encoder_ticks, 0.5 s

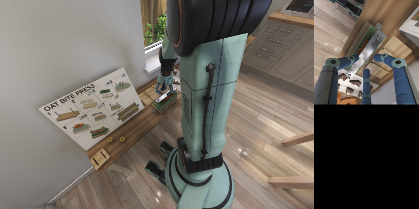R joints 44 4 121 11 45 -45, 268 -260 126, 2 -2 -100, 99 -11 2, 41, tips 0 -29 146, 25 15 146, -24 14 146. Torso joints 147. Base. Camera 27 150 628, 35 -48 -81, -81 -59 0
2547,2096,3428,2174,2564,1538,41,0,-29,146,25,15,146,-24,14,146,147,0,0,2048

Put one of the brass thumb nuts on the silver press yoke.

2368,1935,3574,2155,2474,1377,40,0,-28,147,25,14,147,-24,14,147,147,0,0,2048
